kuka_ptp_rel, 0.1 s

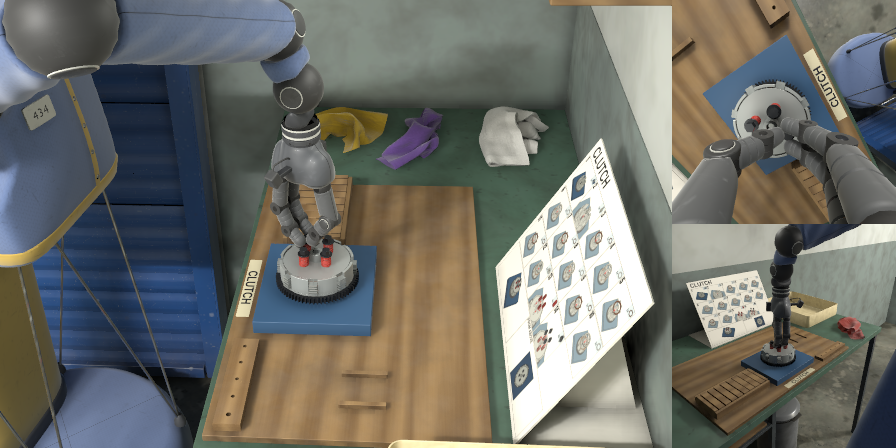R joints 125 28 -119 121 -65 20 24, 639 -89 925, 1 0 -100, -91 42 -1, 0, tips 0 -11 176, 15 5 176, -15 11 177. Torso joints 552. Base. Camera 1049 -1318 1805, -23 80 -56, 96 26 -3

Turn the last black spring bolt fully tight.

PTP_REL {A1 0.78, A2 -0.03, A3 -0.06, A4 -0.02, A5 0.05, A6 0.74, A7 -0.01}
GRIP(13.3)
SET_index({index_x 0.0, index_y 1.2, index_z -0.2})
SET_middle({middle_x 0.0, middle_y 1.2, middle_z -0.3})
SET_torso({t1 1.7})
